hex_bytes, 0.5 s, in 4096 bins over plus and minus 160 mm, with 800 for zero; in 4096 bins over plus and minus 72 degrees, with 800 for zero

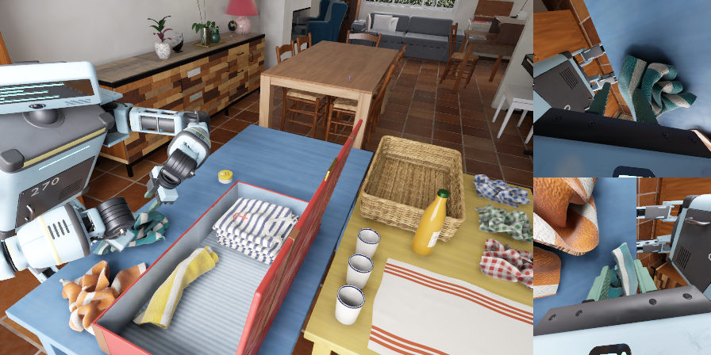R -423 678 690, -44 80 40, -80 -55 24, 41. L -344 654 853, -57 80 18, 41 47 -78, 40. Base. Camera 740, 2 54 84, 100 -4 0

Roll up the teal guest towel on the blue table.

7FA7F98C9800800800A077F98E5870800800800A20800800800
